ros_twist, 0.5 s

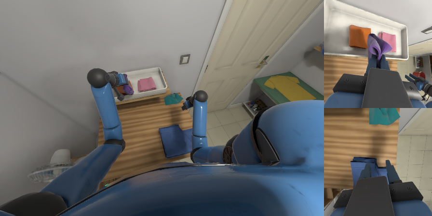R 492 -313 1063, 34 6 -94, 17 -98 0, 45. L 611 74 1298, 62 -27 -74, -12 -96 25, 14. Base. Camera 99 -18 1749, 53 -14 -84, -26 -97 0

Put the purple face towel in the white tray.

right_twist: {linear: {x: 0.000, y: 0.000, z: 0.000}, angular: {x: 0.00, y: 0.00, z: 0.00}}
right_gripper: {position: 0.045}
left_twist: {linear: {x: 0.114, y: -0.004, z: 0.006}, angular: {x: -0.17, y: 0.26, z: -0.07}}
left_gripper: {position: 0.008}
cmd_vel: {linear: {x: 0.000, y: 0.000}, angular: {z: 0.000}}
